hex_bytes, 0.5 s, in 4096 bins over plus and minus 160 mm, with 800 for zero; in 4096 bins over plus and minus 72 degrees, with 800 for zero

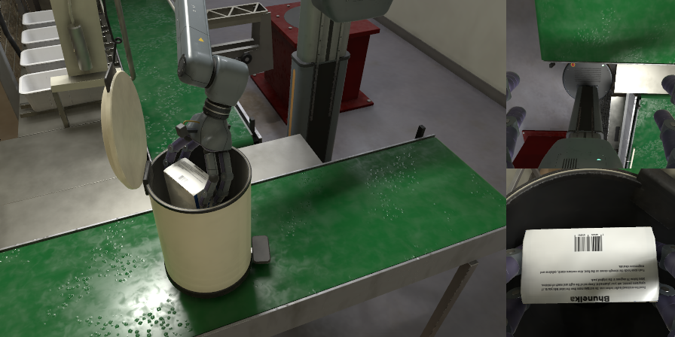R -141 693 715, -33 89 -31, -69 0 72, 114, tips 22 -68 176, 22 66 176, -22 66 176, -22 -67 176. L 474 308 1109, 0 100 0, -93 0 -36, 151, tips 22 88 176, 22 -88 176, -22 -88 176, -22 88 176. Camera 1864, 0 67 74, 100 0 0

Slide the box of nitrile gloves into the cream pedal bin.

62D808B8F80080080057F800800800800800800800800800800800800800800800800800800000800800800800800800800800800800800800
